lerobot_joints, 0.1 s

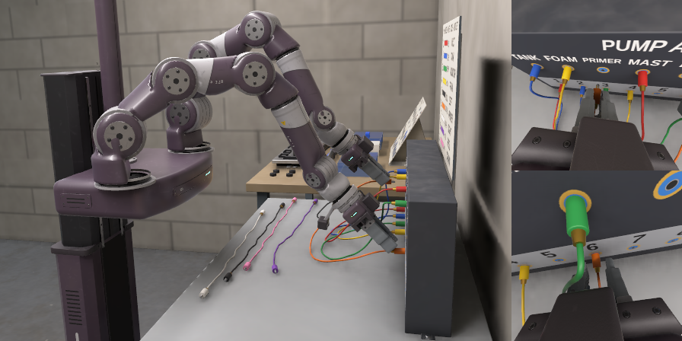R joints -25 49 26 79 49 -23 -29, 612 -6 78, 70 0 -71, 1 -100 1, 29. L joints -6 26 27 101 41 -23 -44, 587 194 182, 70 19 -69, 1 -97 -26, 12. Torso joints 780. Base. Camera 641 -1209 510, -26 94 -21, 96 26 -3
{"right_j1.pos": -25.0, "right_j2.pos": 48.7, "right_j3.pos": 26.2, "right_j4.pos": 78.7, "right_j5.pos": 49.4, "right_j6.pos": -23.2, "right_j7.pos": -29.2, "right_grip.pos": 31, "left_j1.pos": -5.8, "left_j2.pos": 26.2, "left_j3.pos": 26.6, "left_j4.pos": 100.7, "left_j5.pos": 40.6, "left_j6.pos": -23.3, "left_j7.pos": -44.3, "left_grip.pos": 13, "t1.pos": 780.4, "forward.pos": 0.0, "left.pos": 0.0, "turn_left.pos": 0.0}

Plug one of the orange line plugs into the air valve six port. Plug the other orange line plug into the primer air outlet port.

{"right_j1.pos": -25.8, "right_j2.pos": 40.0, "right_j3.pos": 29.1, "right_j4.pos": 86.3, "right_j5.pos": 48.0, "right_j6.pos": -24.4, "right_j7.pos": -26.8, "right_grip.pos": 31, "left_j1.pos": -5.8, "left_j2.pos": 26.1, "left_j3.pos": 26.7, "left_j4.pos": 100.8, "left_j5.pos": 40.6, "left_j6.pos": -23.4, "left_j7.pos": -44.3, "left_grip.pos": 0, "t1.pos": 780.5, "forward.pos": 0.2, "left.pos": 0.0, "turn_left.pos": 0.0}
